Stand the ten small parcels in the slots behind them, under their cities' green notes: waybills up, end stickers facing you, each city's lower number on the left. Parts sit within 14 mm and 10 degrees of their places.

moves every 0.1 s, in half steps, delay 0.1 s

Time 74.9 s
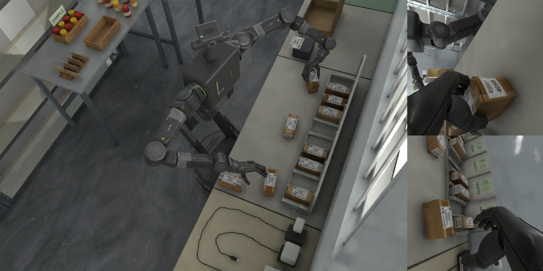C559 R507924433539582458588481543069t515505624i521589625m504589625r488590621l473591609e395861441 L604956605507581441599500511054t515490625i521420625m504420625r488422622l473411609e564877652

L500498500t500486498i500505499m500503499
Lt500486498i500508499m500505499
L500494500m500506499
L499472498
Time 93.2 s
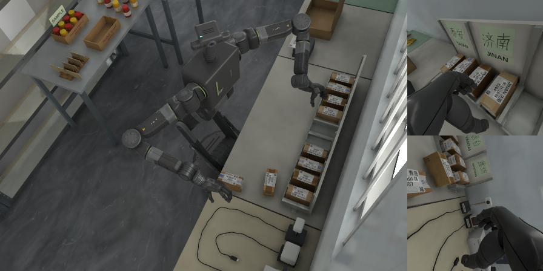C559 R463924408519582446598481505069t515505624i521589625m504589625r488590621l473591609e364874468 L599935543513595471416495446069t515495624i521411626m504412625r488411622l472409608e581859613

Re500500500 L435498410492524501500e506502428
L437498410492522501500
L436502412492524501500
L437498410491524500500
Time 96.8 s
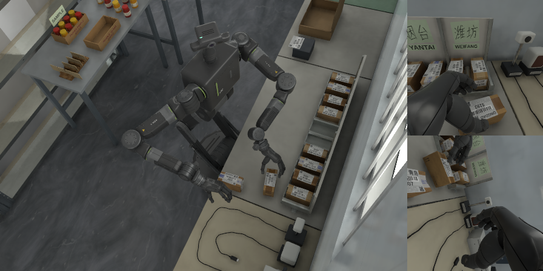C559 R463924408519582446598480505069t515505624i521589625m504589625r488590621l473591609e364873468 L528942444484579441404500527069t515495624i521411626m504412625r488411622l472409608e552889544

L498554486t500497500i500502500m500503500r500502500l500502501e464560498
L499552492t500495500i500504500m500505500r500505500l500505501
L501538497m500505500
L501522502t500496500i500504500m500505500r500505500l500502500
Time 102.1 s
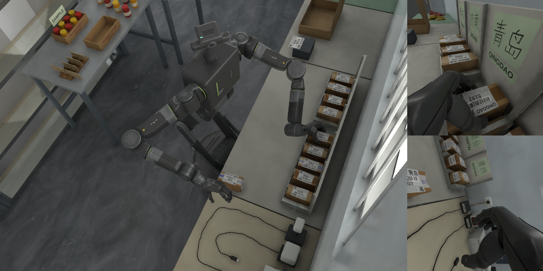C559 R463924408519582446598481505069t515505624i521589625m504589625r488590621l473591609e364873468 L600952500554579471452500412054t515491625i521421625m504422625r487423622l473415609e568881560

Lt500502500i500498500m500497500r500497500l500497500
Lt500505500i500493500m500493500r500493500
L500498500m500493500r500491500
L500494500t500501500i500495500
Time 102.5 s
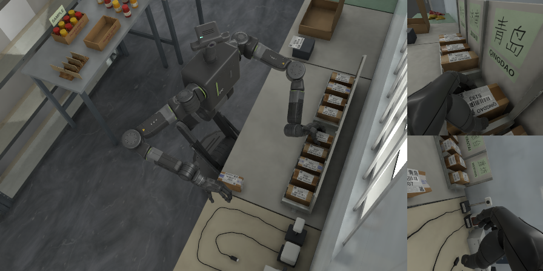C559 R463924408519582446598481505069t515505624i521589625m504589625r488590621l473591609e364873468 L600952500554579471452500412063t515494625i521416625m504416625r487417622l472412609e568881560

L496474502l500499500
L492450506m500499500
L478428514l500499500
L459418522
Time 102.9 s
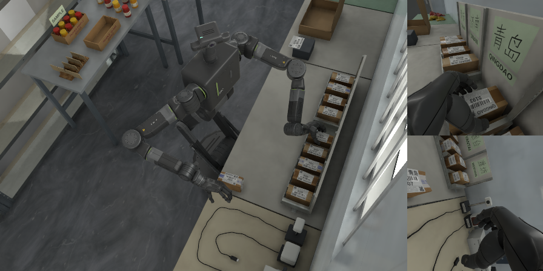C559 R463924408519582446598481505069t515505624i521589625m504589625r488590621l473591609e364873468 L599946500553579471452500412066t515494625i521413625m504413625r487412622l472411609e570875562

L440420532497502503500e517430519
L425428539496502506500t500501500i500498500m500498500r500498500l500499500e509408511
Re500504500 L421436543496502506500e501402502
L424442541499502507500e491406500
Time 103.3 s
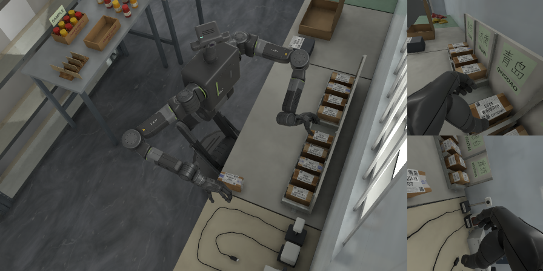C559 R463924408519582446598481505069t515505624i521589625m504589625r488590621l473591609e364873468 L586930507551580468450497413068t515495625i521412625m504412625r487411622l472409609e572858565

L437458536499502507500e488432498
L453466527e488446498
L477484517
L494492507
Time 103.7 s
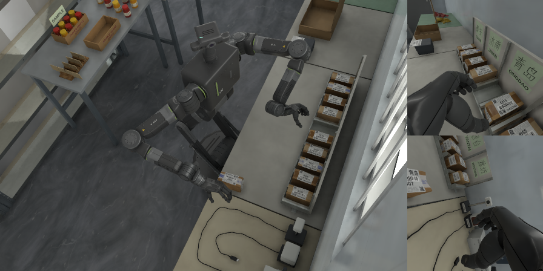C559 R463924408519582446598480505069t515505624i521589625m504589625r488590621l473591609e364874468 L573921513548581466449495414069t515495625i521411625m504411625r487410622l473410609e570847565

L501500502
hold
hold
hold
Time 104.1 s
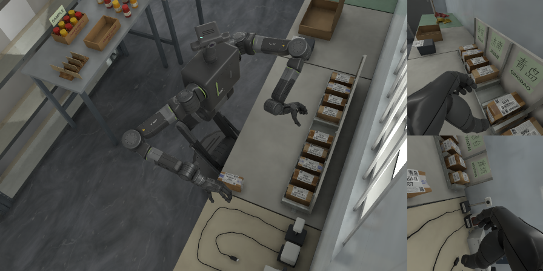C559 R463924408519582446598480505069t515505624i521589625m504589625r488590621l473591609e364874468 L573921513548581467450495414069t515495625i521411625m504411625r487410622l473410609e570847565

hold
hold
L500500500
hold
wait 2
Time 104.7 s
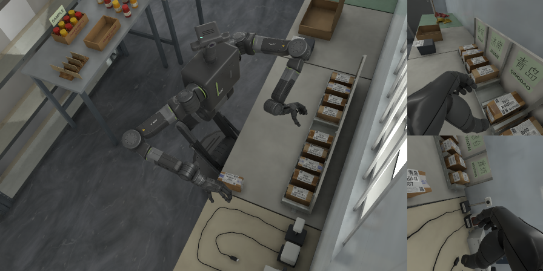C559 R463924408519582446598480505069t515505624i521589625m504589625r488590621l473591609e364874468 L573922513548581467450495414069t515495625i521411625m504411625r487410622l473410609e570847565

B500498496
B498494485
B496487469
B494480454
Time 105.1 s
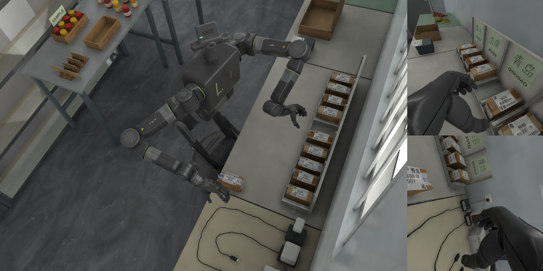C559 R455924407516582445598481500069t515505624i521589625m504589625r488590621l473591609e358874471 L569922507546581465446494416069t515495625i521411625m504411625r487410622l473410609e568847558

L493496499500500500500 B493474442
B492471434
B491470432
B491471432
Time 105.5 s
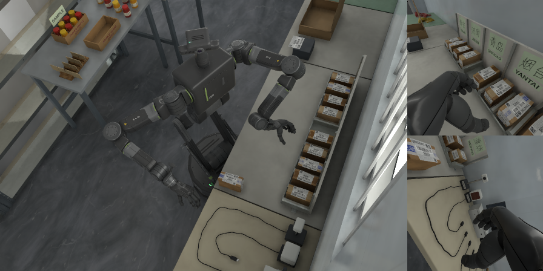C559 R409925404504582443596480479069t515505624i521589625m504589625r488590621l473591609e332874486 L542922477538581456429495430069t515495625i521411625m504411625r487410622l473410609e555847531

B492473437
B493477445
B495482458
L505500502 B497489473
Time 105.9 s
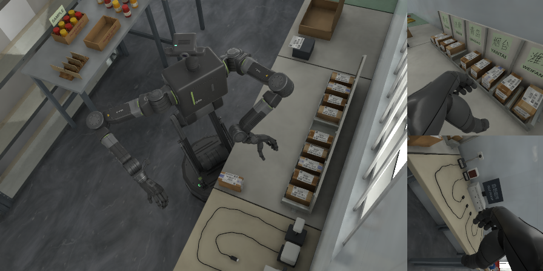C559 R380924408497582443592480466069t515505624i521589625m504589625r488590621l473591609e313874503 L522921462531581451420495440069t515495625i521411625m504411625r487410622l473410609e541847511

hold
hold
hold
hold
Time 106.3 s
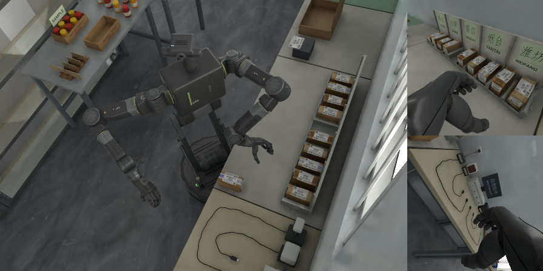C559 R377924409495582443591481464069t515505624i521589625m504589625r488590621l473591609e311874505 L521922460530581450419494442069t515495625i521411625m504411625r487410622l473410609e539847509

hold
hold
hold
hold
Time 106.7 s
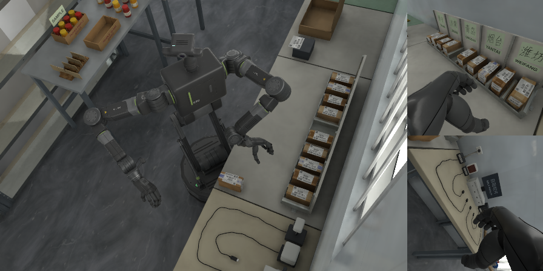C559 R376924409495582443591480464069t515505624i521589625m504589625r488590621l473591609e311874505 L520921460530581450419495442069t515495625i521411625m504411625r487410622l473410609e539847509

hold
L500500500499494507500
L495500498499486513500
L489502496498478520500
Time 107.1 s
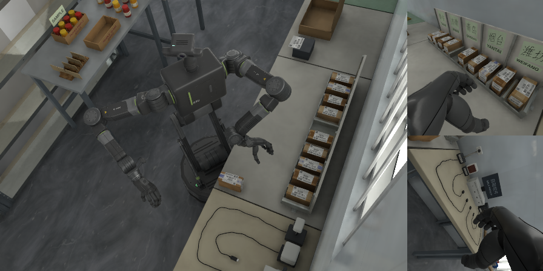C559 R377924409495582443591481464069t515505624i521589625m504589625r488590621l473591609e311874505 L520922460529582451422491438069t515495625i521411625m504411625r487410622l473410609e539848509

L489502494498472525500
L489502494499470527500
L489502494499468527500
L489502494498468525500
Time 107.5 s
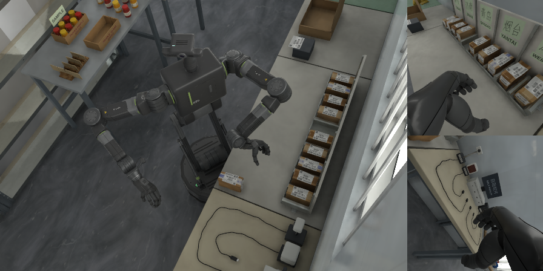C559 R377924409495582443591480464069t515505624i521589625m504589625r488590621l473591609e311874505 L517922459523587456439477424069t515495625i521411625m504411625r487410622l473410609e541851509

L487504495500468524500
L487504495500468526500
L489502494500468526500
L489502496501468523500
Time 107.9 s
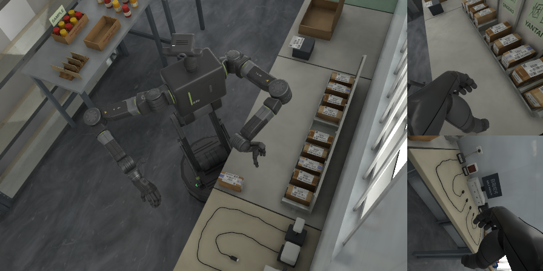C559 R377924409495582443591480464069t515505624i521589625m504589625r488590621l473591609e311874505 L513924457517590461464469412069t515495625i521411625m504411625r487410622l473410609e542855509

L489502496501466523500
L487504495501466523500
L487504495501466523500
L489502494503466523500
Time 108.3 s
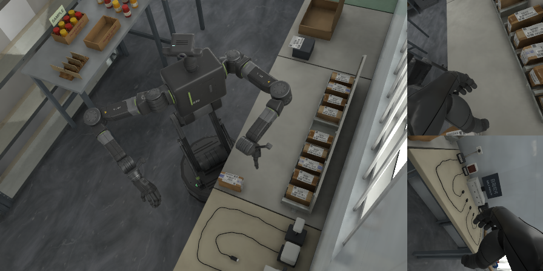C559 R377924409495582443591480464069t515505624i521589625m504589625r488590621l473591609e311874505 L510925456511593465492466406069t515495625i521411625m504411625r487410622l473410609e543859510

L489502494505466522500
L489504494504466520500
L487504495504466520500
L488502497504466520500
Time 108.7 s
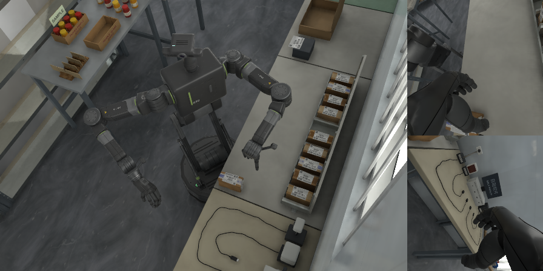C559 R377924409495582443591480464069t515505624i521589625m504589625r488590621l473591609e311874505 L507925455505596471520470407069t515495625i521411625m504411625r487410622l473410609e544863510

L488502497506466519500
L489504494508466518500
L489504494508464518500
L489504494508464518500
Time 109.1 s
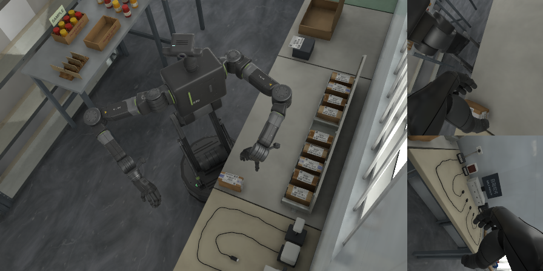C559 R377924409495582443591480464069t515505624i521589625m504589625r488590621l473591609e311874505 L504926454499597477546480414069t515495625i521411625m504411625r487410622l473410609e544867510

L489502494508464518500
L487502495510464518500
L488502497510464518500
L489504496509464516500
